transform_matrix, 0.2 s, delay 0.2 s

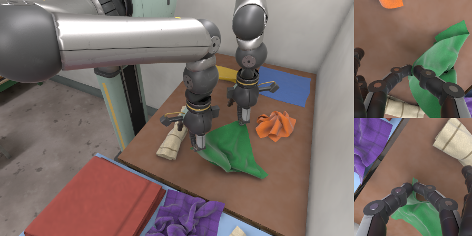R 413 -304 942, -1 -1 -100, -69 73 0, 0, tips 0 -9 146, 23 77 145, 0 7 148, -23 87 141. L 507 -138 937, 8 4 -100, 46 -89 0, 0, tips 0 9 145, 23 -77 145, 0 -7 148, -23 -84 143. Base. Camera 547 -670 1429, -33 63 -70, 89 45 -2
right matrix: -0.725 -0.688 -0.007 0.413 -0.688 0.725 -0.005 -0.304 0.008 0.001 -1.000 0.942; gripper: 0.000; thumb: 0.000 -0.009 0.146; index: 0.023 0.077 0.145; middle: 0.000 0.007 0.148; ring: -0.023 0.087 0.141
left matrix: 0.886 0.457 0.078 0.507 0.456 -0.889 0.038 -0.138 0.087 0.002 -0.996 0.937; gripper: 0.000; thumb: 0.000 0.009 0.145; index: 0.023 -0.077 0.145; middle: 0.000 -0.007 0.148; ring: -0.023 -0.084 0.143
base: 0.000 0.000 0.000

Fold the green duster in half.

right matrix: -0.635 -0.772 -0.008 0.399 -0.772 0.635 -0.004 -0.304 0.008 0.004 -1.000 0.960; thumb: 0.000 0.006 0.140; index: 0.023 0.077 0.146; middle: 0.000 -0.013 0.137
left matrix: 0.780 0.624 0.039 0.493 0.624 -0.781 0.018 -0.130 0.042 0.010 -0.999 0.956; thumb: 0.000 -0.004 0.139; middle: 0.000 0.016 0.135; ring: -0.023 -0.088 0.139
